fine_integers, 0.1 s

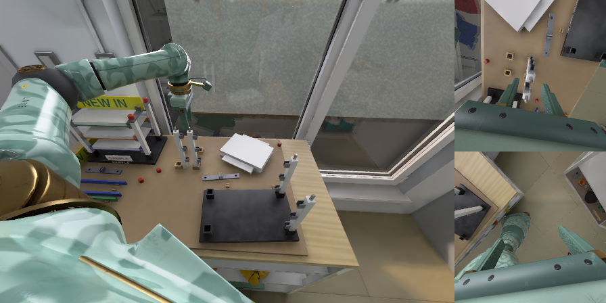R 324 -297 411, 0 0 -100, 0 -100 0, 110. L 446 463 276, 0 0 -100, -86 -52 0, 46. Base. Head 34 45. Camera 100 46 640, 58 40 -71, 57 -82 0
32387,-29719,41139,31386,5,-49,11000,44560,46264,27602,-27346,15434,24,4556,0,0,0,6011,7852

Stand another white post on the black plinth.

32387,-29730,41137,31388,4,-50,11000,44517,46213,26859,-27344,15437,23,4556,2,-6,-2,6005,7853
